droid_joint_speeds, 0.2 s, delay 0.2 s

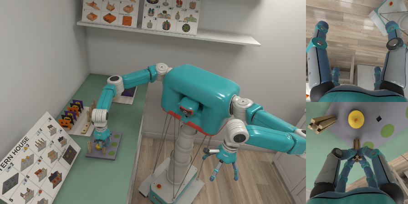R joints 72 42 -64 69 -98 89 93, 563 -245 95, -2 0 -100, -59 81 2, 7, tips 0 -10 122, 10 0 123, 0 11 122, -10 0 122. L joints 79 83 -58 118 -74 97 -35, 385 327 265, 0 0 -100, 0 -100 0, 126, tips 0 73 123, 73 0 123, 0 -73 123, -73 0 123. Torso joints 458. Base. Camera 996 384 934, -66 -48 -58, -64 76 10

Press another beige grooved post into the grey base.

[-0.02, -0.02, -0.01, -0.03, -0.01, -0.03, -0.01, 1.00, 0.000, 0.000, 0.000, 0.000, 0.005, 0.003, -0.005, -0.001, 0.003, 0.006, 0.005, -0.007, 0.00, 0.00, 0.00, -0.01, 0.00, 0.00, -0.01, 0.00, 0.000, 0.000, 0.000, 0.000, 0.000, 0.000, 0.000, 0.000, 0.000, 0.000, 0.000, 0.000, 0.000, 0.000, 0.000, 0.00]
